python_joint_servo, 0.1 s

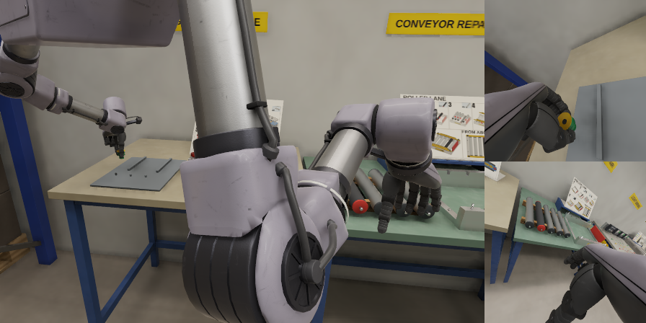R joints -15 22 125 14 -71 13, 400 -340 166, 0 0 -100, 100 0 0, 96, tips 15 -12 123, 26 105 124, 5 106 125, -16 106 122, -40 102 103. L joints -26 49 86 8 -57 95, 289 668 70, 0 0 -100, -25 -97 0, 21, tips 14 -29 124, 22 -66 125, 5 -64 125, -12 -42 56, -28 -40 51. Torso joints 632. Base. Camera -162 -480 444, 67 66 -33, 71 -70 2
right.servo_j([-0.264, 0.382, 2.176, 0.249, -1.237, 0.223])
right.gripper.move(0.096)
right.move_thumb(0.015, -0.012, 0.123)
right.move_index(0.026, 0.105, 0.124)
right.move_middle(0.005, 0.106, 0.125)
right.move_ring(-0.016, 0.106, 0.122)
right.move_little(-0.040, 0.102, 0.103)
left.servo_j([-0.452, 0.863, 1.504, 0.140, -0.996, 1.659])
left.gripper.move(0.021)
left.move_thumb(0.014, -0.029, 0.124)
left.move_index(0.022, -0.066, 0.125)
left.move_middle(0.005, -0.064, 0.125)
left.move_ring(-0.012, -0.042, 0.056)
left.move_little(-0.028, -0.040, 0.051)
torso.move(0.632)
base.move(0.000, 0.000, 0.000)

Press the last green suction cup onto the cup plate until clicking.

left.servo_j([-0.407, 0.797, 1.637, 0.080, -1.099, 1.559])
left.gripper.move(0.006)
left.move_thumb(0.019, -0.065, 0.108)
left.move_index(0.020, -0.048, 0.118)
left.move_middle(0.005, -0.045, 0.116)
left.move_little(-0.027, -0.039, 0.052)
